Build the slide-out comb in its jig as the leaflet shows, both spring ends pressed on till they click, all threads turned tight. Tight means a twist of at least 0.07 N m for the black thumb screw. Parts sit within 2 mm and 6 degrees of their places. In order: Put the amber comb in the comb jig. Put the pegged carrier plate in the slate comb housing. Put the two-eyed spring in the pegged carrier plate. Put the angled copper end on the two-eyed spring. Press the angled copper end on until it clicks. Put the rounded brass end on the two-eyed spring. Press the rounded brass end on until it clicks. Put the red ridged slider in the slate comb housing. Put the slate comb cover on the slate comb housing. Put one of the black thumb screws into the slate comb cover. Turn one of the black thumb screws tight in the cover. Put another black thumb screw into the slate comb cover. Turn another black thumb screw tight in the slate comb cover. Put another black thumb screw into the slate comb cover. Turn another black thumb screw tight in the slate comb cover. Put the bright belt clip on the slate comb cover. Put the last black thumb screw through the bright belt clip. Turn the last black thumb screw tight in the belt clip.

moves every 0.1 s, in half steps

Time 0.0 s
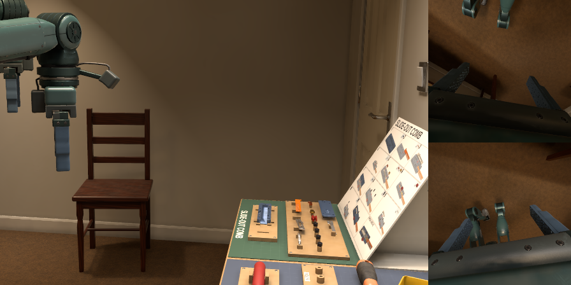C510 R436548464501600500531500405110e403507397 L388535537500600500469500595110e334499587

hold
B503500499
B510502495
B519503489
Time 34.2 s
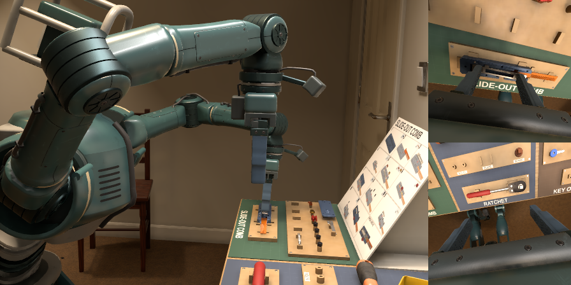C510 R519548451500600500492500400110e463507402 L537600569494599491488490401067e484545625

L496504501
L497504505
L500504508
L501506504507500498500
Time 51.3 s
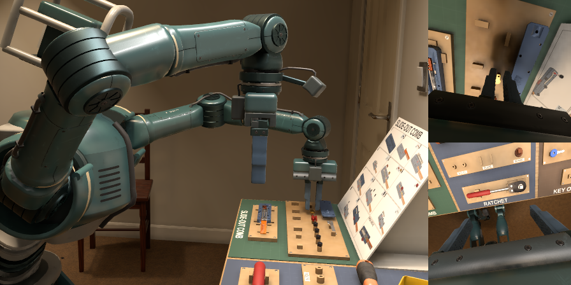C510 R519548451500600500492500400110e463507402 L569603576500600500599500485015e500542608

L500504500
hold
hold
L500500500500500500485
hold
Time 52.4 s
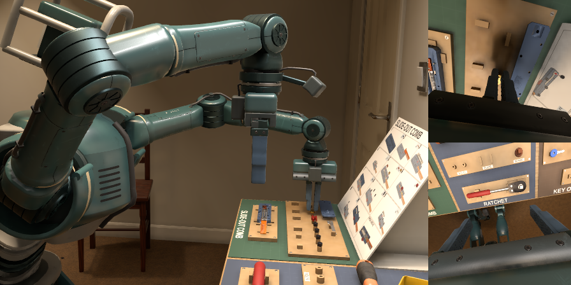C510 R519548451500600500492500400110e463507402 L569602575500600500599500485008e500541608

L453468480
L424482467500498500500
L403494458e458484543
L399498457e462488538
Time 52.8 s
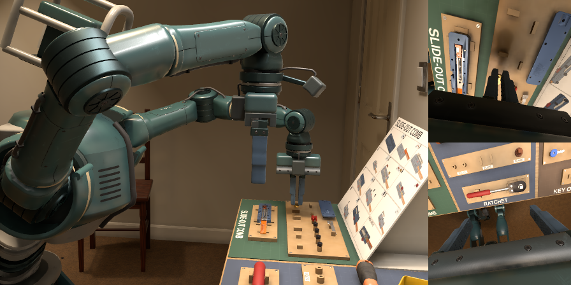C510 R519548451500600500492500400110e463507402 L555598569501600500599499486008e493538615

L403502458500498502500e465492533
L413508462e473498524
L439516473e484502517
L466522486e494504507
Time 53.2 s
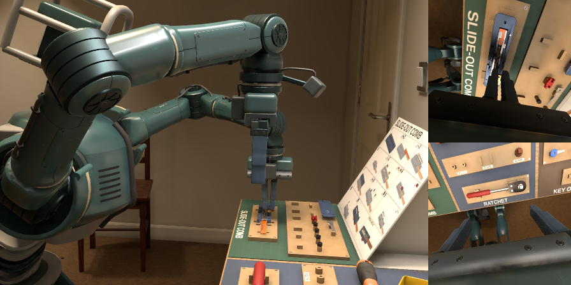C510 R519548451500600500492500400110e463507402 L537599562501600500599499487008e488537620

L489516495
L496506499498500501500
L500500500
hold
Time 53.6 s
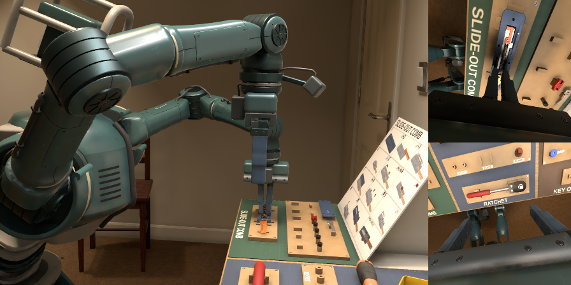C510 R519548451500600500492500400110e463507402 L536601562500600499599500487008e487538621

hold
L500504500500498500500
L500508500498498500500
hold
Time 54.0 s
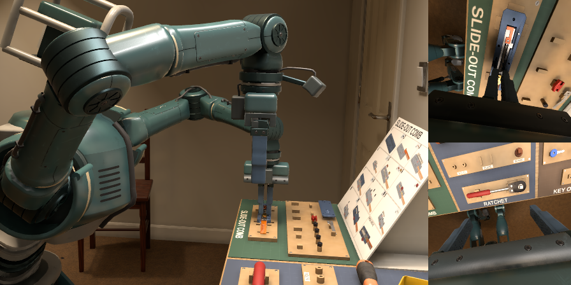C510 R519548451500600500492500400110e463507402 L536602562500600499599500488008e487538621

L502504499
hold
L500502500
hold
